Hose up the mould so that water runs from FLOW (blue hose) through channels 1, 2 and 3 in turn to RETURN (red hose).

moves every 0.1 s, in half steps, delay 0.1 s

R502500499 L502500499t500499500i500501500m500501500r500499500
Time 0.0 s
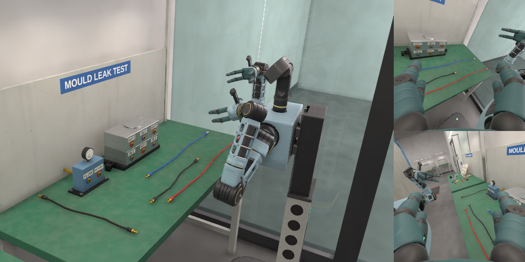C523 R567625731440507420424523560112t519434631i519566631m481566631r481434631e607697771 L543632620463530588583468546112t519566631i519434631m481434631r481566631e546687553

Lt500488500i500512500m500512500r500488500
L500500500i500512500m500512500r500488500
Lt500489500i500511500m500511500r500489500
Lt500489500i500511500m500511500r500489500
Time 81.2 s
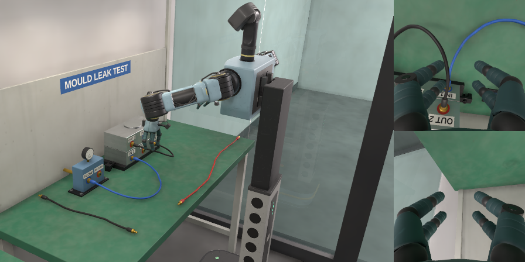C523 R521689809455577546433506426045t519470631i519530631m481530631r481470631e614612789 L463700672500600500472500404045t519530631i519469631m481470631r481530631e473625598

L563524437500452500500
L562526436500452500500
L562532436500452500500e528500450
L562534436499452498500
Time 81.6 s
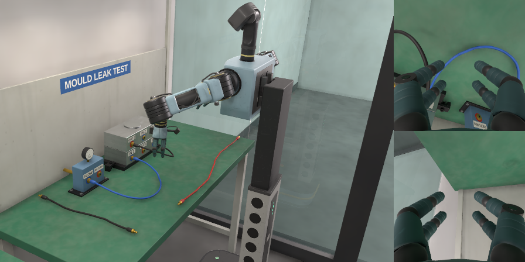C523 R521689809455577546433506426045t519470631i519530631m481530631r481470631e614612789 L474704661499600501503501400045t519530631i519469631m481470631r481530631e477626588

L562536436499452498500
L560536437500452497500
L560536437500452497500
L560536437500452500500
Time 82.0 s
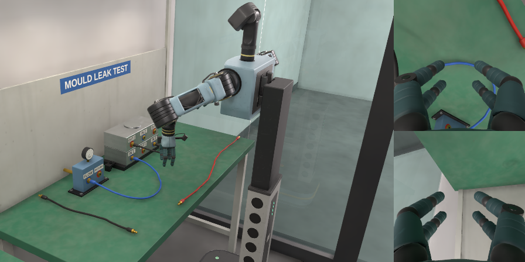C523 R521689809455577546433506426045t519470631i519530631m481530631r481470631e613611789 L483709652499600500527501404045t519530631i519469631m481470631r481530631e483626580

L560534437500452500500
L558534436500452500500
L558532436499452498500
L556532435499452498500
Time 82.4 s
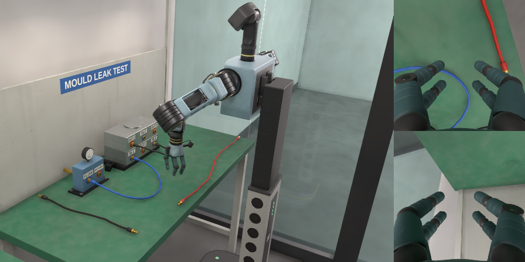C523 R521689809455577546433506426045t519470631i519530631m481530631r481470631e613611789 L493715642499600500552501415045t519530631i519469631m481470631r481530631e489626573

L556530435500452500500
L555528436500454500500
L553524440502456499500
L547520446502460499500
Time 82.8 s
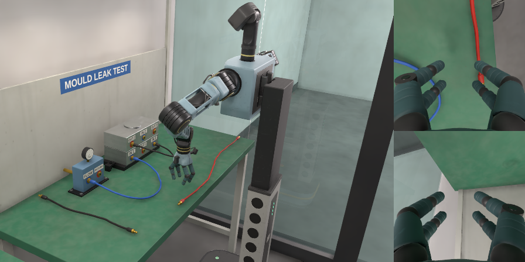C523 R521689809455577546433506426045t519470631i519530631m481530631r481470631e613611789 L503721630499600500575500434045t519530631i519469631m481470631r481530631e495624567

L537516456500470500500
L527512468499478498500
hold
hold
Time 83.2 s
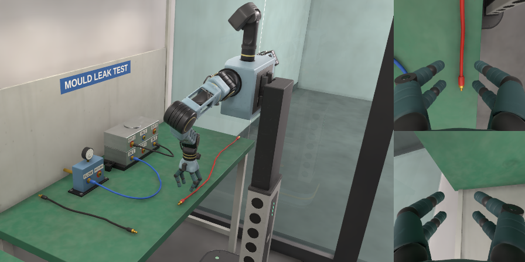C523 R521689809455577546433506426045t519470631i519530631m481530631r481470631e613611789 L509724623500600500586500449045t519530631i519469631m481470631r481530631e498622564

hold
L503500498
hold
hold
L499512496500502500500t500496500i500505500m500505500r500496500
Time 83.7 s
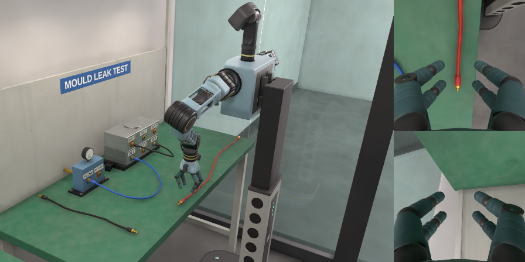C523 R521689809455577546433506426045t519470631i519530631m481530631r481470631e613611789 L510725622500600500588500452045t519530631i519469631m481470631r481530631e499622563

L496528495500504500500
L495544494500506500500t500495500r500496500
L495554494501506502500t500496500i500505500m500505500r500496500
L496550495t500496500r500496500
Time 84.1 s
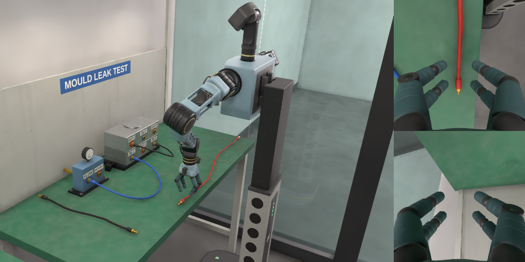C523 R521689809455577546433506426045t519470631i519530631m481530631r481470631e613611789 L509728622501600500587499451037t519527631i519473631m481474631r481527631e498624565

L499542498t500496500i500504500m500504500r500496500
L502532499i500505499m500505499r500495499
L502522499t500486495i500523492m500523492r500478492
L502514499t500495499i500508498m500508498r500492498e488506511
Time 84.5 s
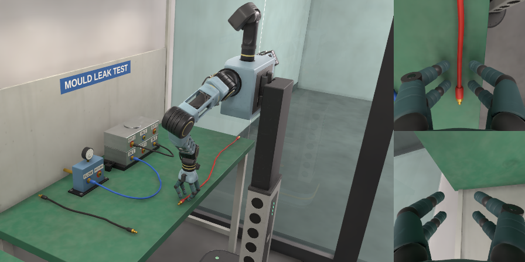C523 R521689809455577546433506426045t519470631i519530631m481530631r481470631e613611789 L509737621500600500586500449025t519521631i519479630m481480630r481521630e497628567

Lt500487496i500519493m500519493r500481493e492502506
Lt500507503i500489504m500488504r500510504
Lm500486505r500513505
Lt500510503i500485505m500484505r500515505
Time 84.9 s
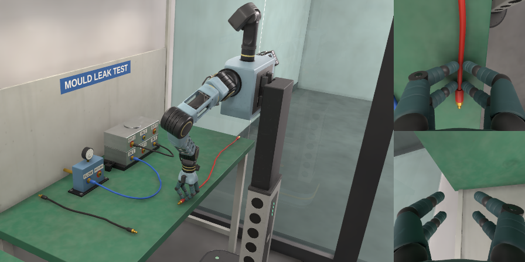C523 R521689809455577546433506426045t519470631i519530631m481530631r481470631e613612789 L509738621500600500586500449009t519514629i519489628m481487629r481513628e496629568

Lt500508502i500493502m500491502r500509503
Lt500506501i500496500m500493501r500507501
Li500497500r500506501
Lt500496500i500504500m500504500r500496500
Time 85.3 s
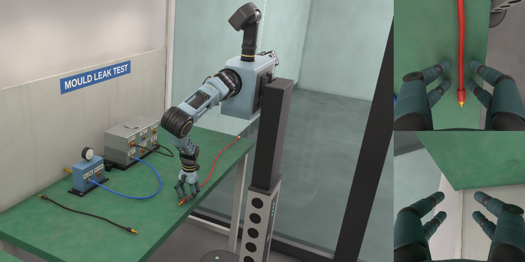C523 R521689809455577546433506426045t519470631i519530631m481530631r481470631e613612789 L509737621500600500586500449027t519522631i519479631m481478631r481521631e496629568

Lr500496500
Lm500505500r500495500
Lt500495500i500505500m500505500r500495500
Lt500495500i500505500m500505500r500495500
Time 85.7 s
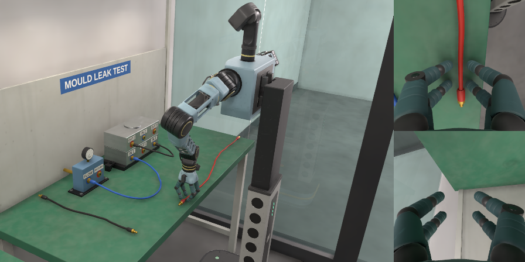C523 R521689809455577546433506426045t519470631i519530631m481530631r481470631e613612789 L509737621500600500586500449019t519518631i519483631m481481631r481518631e496629568

Lt500495500i500505500m500505500r500495500
Lt500495500i500505500m500505500r500495500
Lt500495500i500505500m500505500r500495500
Lt500495500i500505500m500505500r500495500
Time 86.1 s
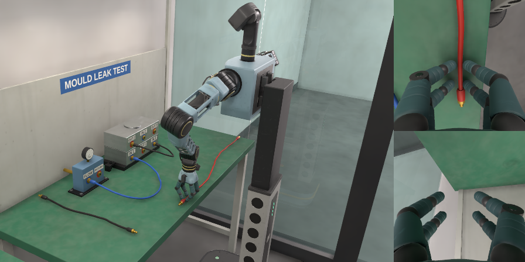C523 R521689809455577546433506426045t519470631i519530631m481530631r481470631e613612789 L509737621500600500586500449009t519513631i519488631m481484631r481514631e496629568

Lt500495500i500505500m500505500r500495500
Lt500495500i500506500m500505500r500495500
Lt500494500m500506500r500494500
Lt500493499i500507499m500507499r500493499
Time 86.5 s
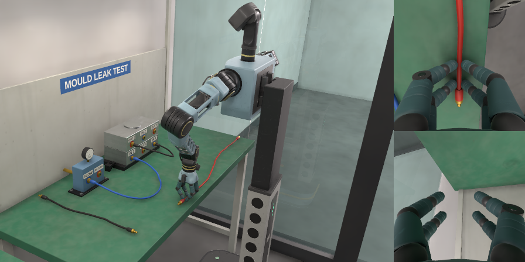C523 R521689809455577546433506426045t519470631i519530631m481530631r481470631e613612789 L509737621500600500586500449004t519510632i519490632m481489632r481511632e496629568

Lt500497499i500503499m500508499r500492499
Lt500489495i500514494m500514494r500486494
Lt500476487i500533480m500533480r500468480
Lt500466476i500546461m500546461r500455461
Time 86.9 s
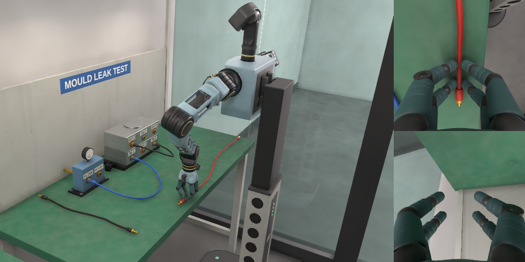C523 R521689809455577546433506426045t519470631i519530631m481530631r481470631e613612789 L509737621500600500586500449004t519509633i519490633m481489633r481510633e496629568

Lt500463472i500549454m500548454r500452454
L499498498
L499482498m500548455
L490460500500506500500
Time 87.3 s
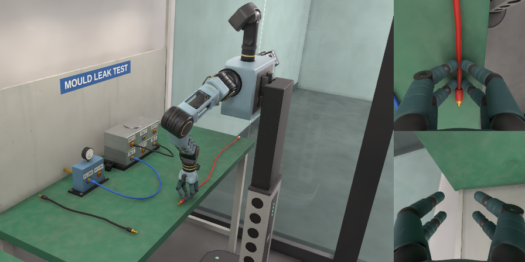C523 R521689809455577546433506426045t519470631i519530631m481530631r481470631e613612789 L509737621500600500586500449002t519509632i519490632m481490633r481510633e496629568

L477438502500516500500
L459430505500526500500
L440430506500538500500
L427436508500544500500
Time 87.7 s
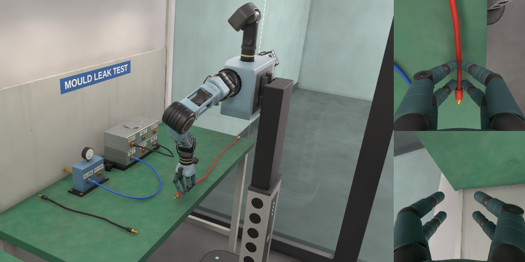C523 R521689809455577546433506426045t519470631i519530631m481530631r481470631e613612789 L505729622500600500582500443003t519509632i519490632m481490633r481510633e497623565

L418442510500548500500
L414450510500550500500
L408460510500550500500
L404468510500550500500
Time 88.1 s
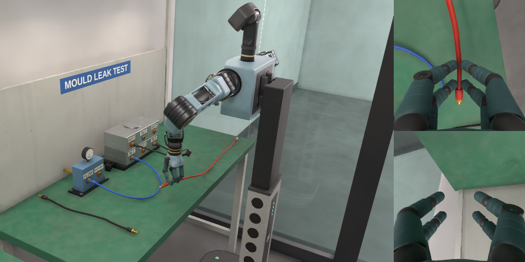C523 R521689809455577546433506426045t519470631i519530631m481530631r481470631e613612789 L493719623500600500565500424003t519509632i519490632m481490633r481510633e498617563

L399478511500550500500
L396484513500552500500
L393492513500552500500
L391496512501550502500
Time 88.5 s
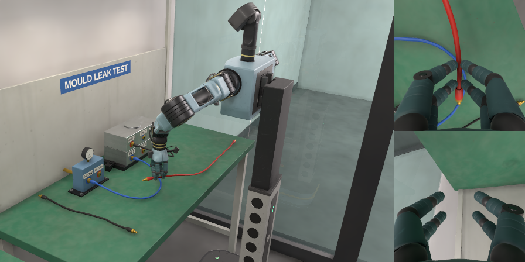C523 R521689809455577546433506426045t519470631i519530631m481530631r481470631e614612789 L474715625501600500538499407003t519509632i519490632m481490633r481510633e496617565

L389498511501550502500
L388498512501550502500e459510539
L388498512501550502500
L388498512501552502500
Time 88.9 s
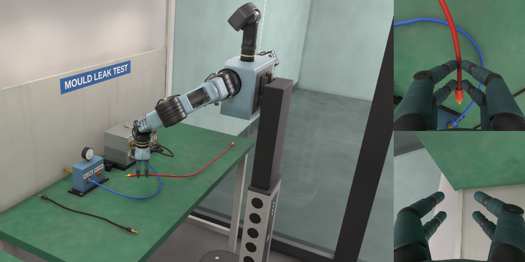C523 R521689809455577546433506426045t519470631i519530631m481530631r481470631e614612789 L455715627501600500510500401003t519509632i519490632m481490633r481510633e490620570

L389500511500552503500
L403508509500550503500
L425522505500550503500
L450538502500548503500
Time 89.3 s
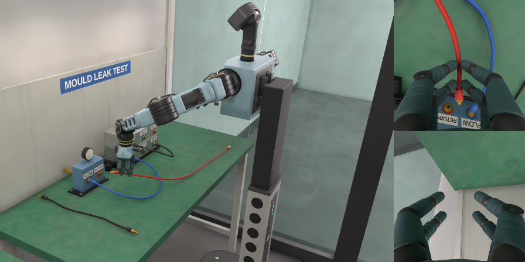C523 R521689809455577546433506426045t519470631i519530631m481530631r481470631e614612789 L438715629501600500482500402002t519509632i519490632m481490633r481510633e483622578

L470552499500546503500
L477550502501536502500
L475538506500524500500
L477524509
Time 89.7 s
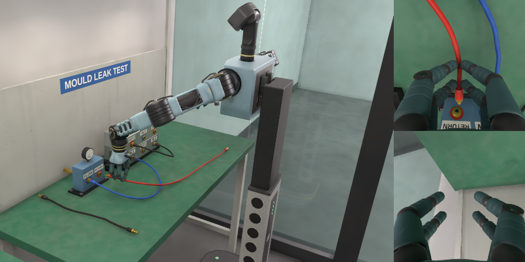C523 R521689809455577546433506426045t519470631i519530631m481530631r481470631e614611789 L432723629500600500459501409002t519509632i519490632m481490633r481510633e480627585

hold
hold
hold
hold
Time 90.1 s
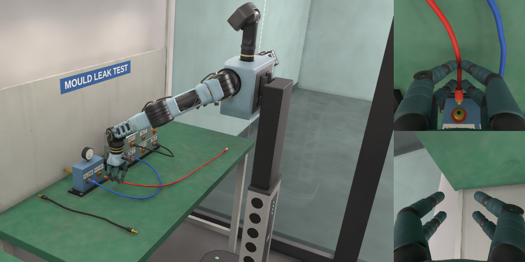C523 R521689809455577546433506426045t519470631i519530631m481530631r481470631e614611789 L429725631501600500456500410002t519509632i519490632m481490633r481510633e478629588

hold
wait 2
L496498501501502504500
L491498504503502508500
L485498506504504509500
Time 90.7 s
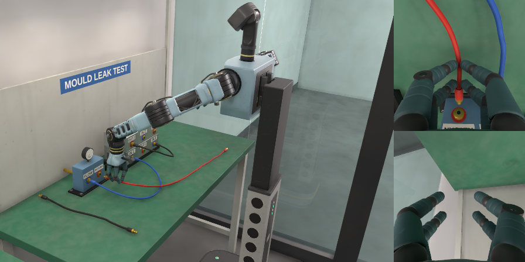C523 R521689809455577546433506426045t519470631i519530631m481530631r481470631e614611789 L429725631500600500456500410002t519509632i519490632m481490633r481510633e478629588

L483498507505504511500
L483500507
L485500506
L487498507502500503500
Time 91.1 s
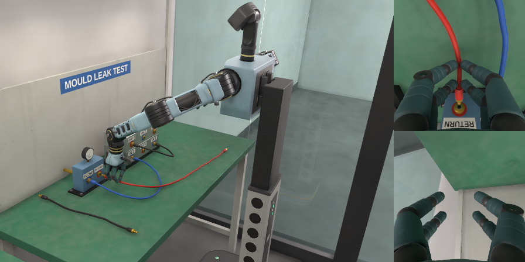C523 R521689809455577546433506426045t519470631i519530631m481530631r481470631e614611789 L426725632495600502454500411002t519509632i519490632m481490633r481510633e478629588

L487498507
L486498508
L484498509
L481498511
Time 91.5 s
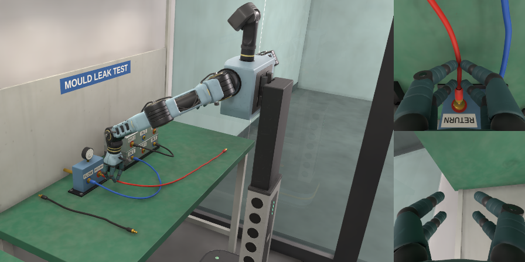C523 R521689809455577546433506426045t519470631i519530631m481530631r481470631e614611789 L423725633494600503454500411002t519509632i519490632m481490633r481510633e478630590

L478498514
L475498516
L473498514
L470498517
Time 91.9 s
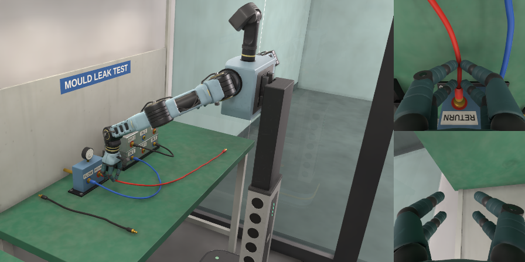C523 R522689809455576546433506426045t519470631i519530631m481530631r481470631e613612789 L421725634494600503454500411002t519509632i519490632m481490633r481510633e477631593

L468496518
hold
L475498516
hold
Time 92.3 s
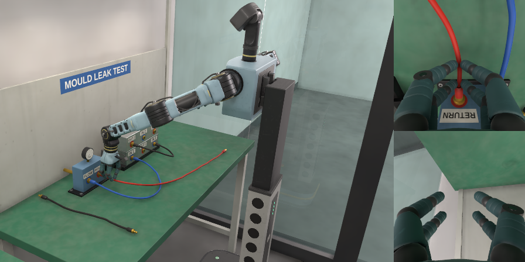C523 R522689809455576546433506426045t519470631i519530631m481530631r481470631e613612789 L420725635495600502454500411002t519509632i519490632m481490633r481510633e476632597

hold
hold
hold
L490498507
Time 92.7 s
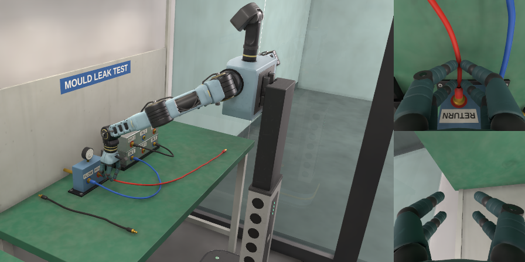C523 R522689809455576546433506426045t519470631i519530631m481530631r481470631e613612789 L420725635495600502454500411002t519509632i519490632m481490633r481510633e476632597

L503498500e502486479
L508498497
L509498496
L508498497
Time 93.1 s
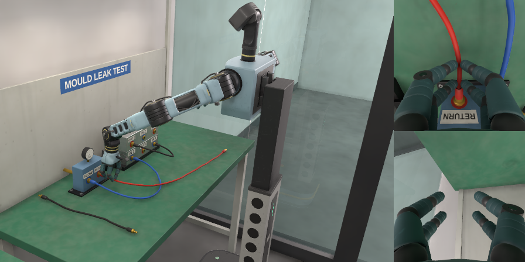C523 R521689809455577546433506426045t519470631i519530631m481530631r481470631e613612789 L421725634494600503454500411002t519509632i519490632m481490633r481510633e476631594

hold
L506498498
hold
hold
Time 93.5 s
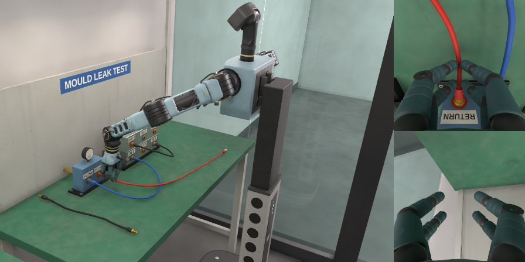C523 R521689809455577546433506426045t519470631i519530631m481530631r481470631e614612789 L421725634493600503454500411002t519509632i519490632m481490633r481510633e476630593

hold
R503498498496504501500 L500498500t499468477i500545461m500544461r500456461
R502496496491510501500 L498498501t500487490i500524483m500524483r500476483
R501498492484516502500 Lt500512498i500493497m500493497r500508497
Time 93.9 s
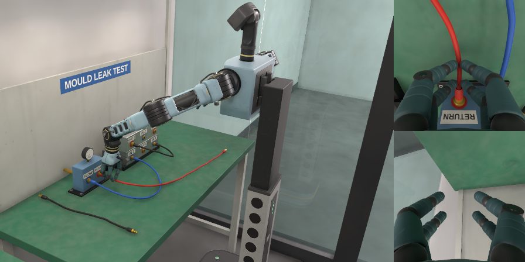C523 R521689809456577546432505427045t519470631i519530631m481530631r481470631e614611789 L421725634493600503454500411003t519509632i519490632m481490633r481510632e477630592

R504502485478524504500 L500496500t500521499i500480499m500481499r500520499
R510510473474530504500 L505482496t499523501i500476501m500477500r500523500
R519518454471534504500 L514464492500500503500t499513501i500482501m500483501r500517501
R533532429471538504500 L522440482500496510500t500504500i500493500m500493500r500506500
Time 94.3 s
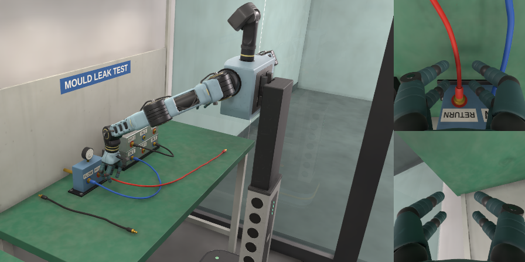C523 R522690807460581543424497435045t519470631i519530631m481530631r481470631e613611790 L421725634493600503454500411034t519527631i519477631m481476631r481524631e477630592

R544544407471540504500 L528424475502492520500t500499500m500499500
R553552393471540504500 L528418470505486531500
R557556387474540504500 L527422468508482539500
R558560386474540504500 L523426466510480542500
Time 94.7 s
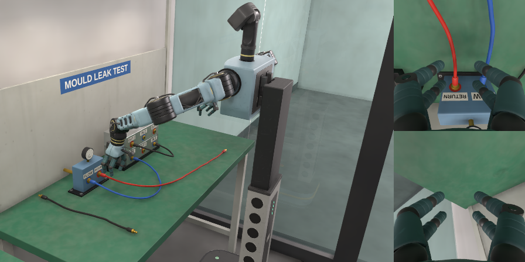C523 R529697792467587536411484457045t519470631i519530631m481530631r481470631e612612790 L425712630481598504459495409045t518530631i519469631m481469631r481531631e481623581

R558560386474542504500 L519426469512480543500
R557560387471542504500 L518428470513480545500
R558558389471542504500 L518428470514480544500
R558558389471540504500 L516432471513482542500
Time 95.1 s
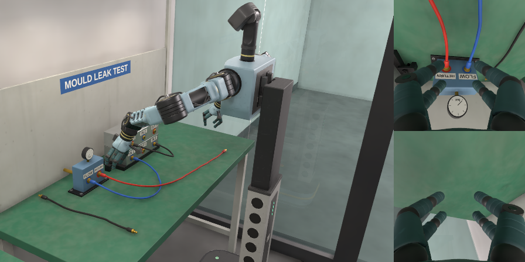C523 R538707773473591530404477482045t519470631i519530631m481530631r481470631e608615791 L427700625457590506471492405045t518530631i519469631m481470631r481530631e491617569

R558558389471540504500 L516438474513484538500
R558558389471540504500 L510452480509488530500
R556556396472542503500 L508466487508492521500
R549550408472542498500 L504480492
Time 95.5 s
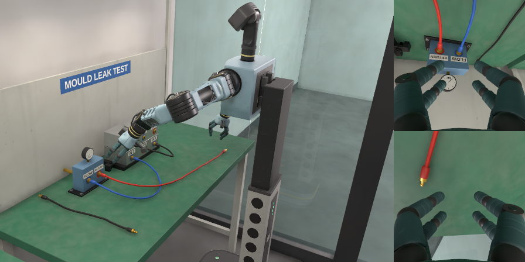C523 R548717755476595521404474508045t519470631i519530631m481530631r481470631e603621792 L429691621439579507481494402045t518530631i519469631m481470631r481530631e499612561

R538540426473540493500
R526528447474538484500
R516518464475536479500
R508510480476532478500
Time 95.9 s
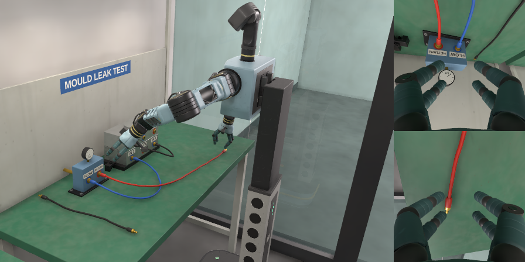C523 R554724743485598511407482533045t519470631i519530631m481530631r481470631e597628791 L429689621437577507482495402045t518530631i519469631m481470631r481530631e501611560

R503506490479528478500
R499502496484520482500
R499500498489514485500
hold
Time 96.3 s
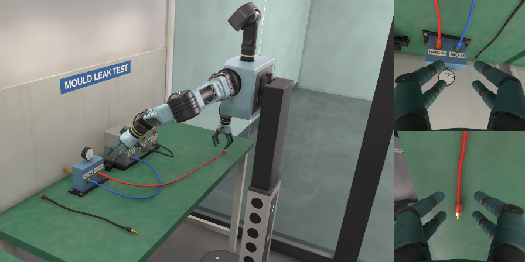C523 R554725741498600502412497548045t519470631i519530631m481530631r481470631e595628791 L429689620437577507482495402045t518530631i519469631m481470631r481530631e501611560

hold
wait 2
R501500502
hold
hold
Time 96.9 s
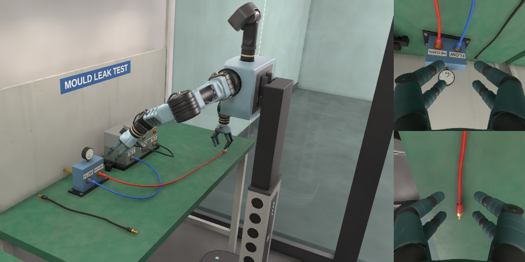C523 R554725741500600500413500550045t519470631i519530631m481530631r481470631e594628791 L429689620437577507482495402045t518530631i519469631m481470631r481530631e501611560

hold
R504500502 L504498502
hold
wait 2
L502500499
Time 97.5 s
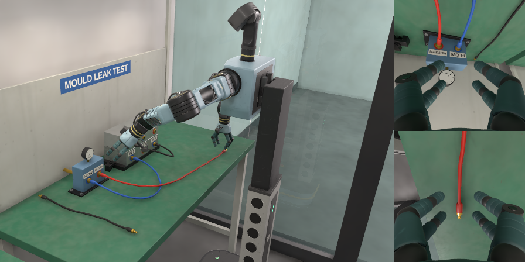C523 R554725741500600500413500550045t519470631i519530631m481530631r481470631e594628791 L429689621437577507482495402045t518530631i519469631m481470631r481530631e501611560

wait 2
R499512498t500505500i500495500m500495500r500505500
R499528496500502500500
R498544494500504500500t500505500r500505500
R498552494t500505500i500495500m500495500r500505500e470528492
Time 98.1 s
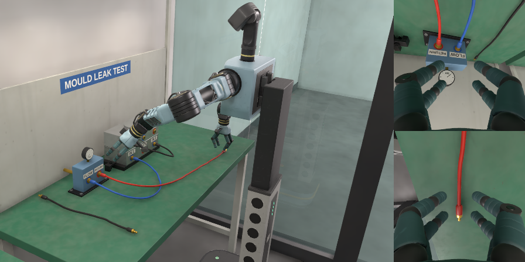C523 R554728741500600500413500550037t519474631i519527631m481527631r481473631e593629791 L429689621437577507482495402045t518530631i519469631m481470631r481530631e501611560

R498550494t500505500i500495500m500495500r500505500e474524494
R500542497t500501500i500499500m500499500r500501500e478520494
R502530499t500509497i500487496m500487496r500513496
R502522499t500501500i500499500m500499500r500501500
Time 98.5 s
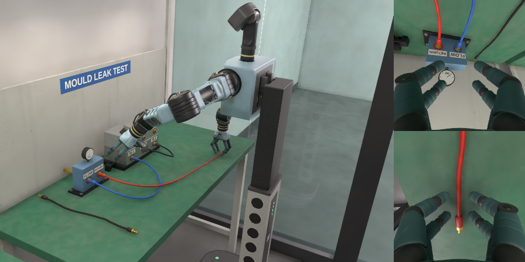C523 R553735740501600500414500551029t519478631i519523631m481523631r481478631e589633790 L429689621437577507482495402045t518530631i519469631m481470631r481530631e501611560

Rt500508498i500489497m500489497r500511497
R502506499t500497502i500504502m500504502r500496502
hold
Rt500494502
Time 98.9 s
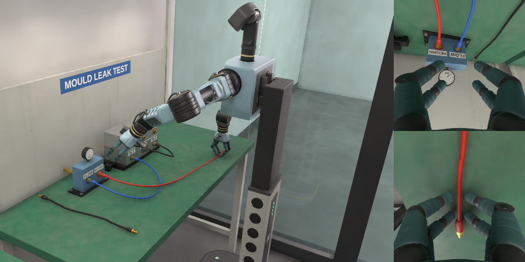C523 R553737740501600500414500551017t519484630i519517630m481517630r481484630e587635789 L429689621436577507482495402045t518530631i519469631m481470631r481530631e501611560

Rt500494501i500504501r500496501
Rt500494501i500504501m500503501 L503498500
Rt500503501i500497501m500496501r500504501
Rt500504500r500504500
